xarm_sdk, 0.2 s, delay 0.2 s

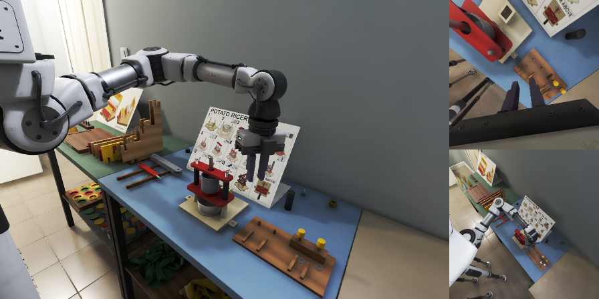R 536 -346 191, 0 0 -100, 70 -71 0, 21. Base. Camera 66 -458 456, 85 37 -38, 42 -91 6
arm.set_servo_cartesian([536.5, -345.9, 190.9, -179.9, -0.1, 44.8])
arm.set_gripper_position(164)
base.move(0.0, 0.0, 0.0)

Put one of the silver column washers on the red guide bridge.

arm.set_servo_cartesian([516.7, -439.0, 153.9, -180.2, 0.1, 32.8])
